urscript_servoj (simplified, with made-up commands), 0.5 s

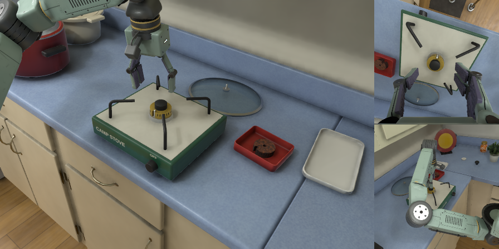R joints -43 113 62 101 67 107 93, 663 -104 176, 13 -3 -99, -33 94 -7, 80. Torso joints 618. Base. Camera 197 -583 575, 62 49 -62, 65 -76 6
servoj([-0.7542, 1.9679, 1.0806, 1.7599, 1.1665, 1.8590, 1.6299])
rq_move(84)
set_torso([0.618])
set_base([0.000, 0.000, 0.0000])

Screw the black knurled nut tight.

servoj([-0.8855, 1.9784, 0.9133, 1.9456, 1.1806, 1.8080, 1.5524])
rq_move(64)
set_base([0.000, 0.000, -0.0001])
